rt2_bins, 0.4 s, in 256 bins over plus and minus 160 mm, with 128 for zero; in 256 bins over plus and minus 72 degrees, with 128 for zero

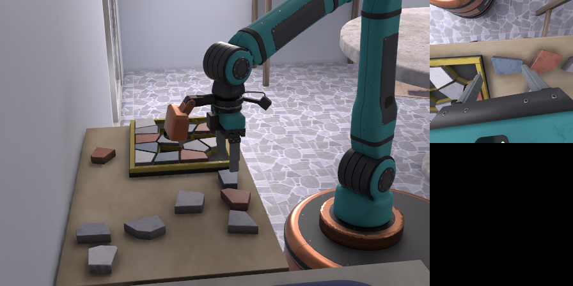R 499 343 860, 0 -1 -100, -27 96 -1, 85. Camera 548 1505 1423, -2 -91 -41, -100 2 -1

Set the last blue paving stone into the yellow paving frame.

0 126 136 118 128 128 128 59
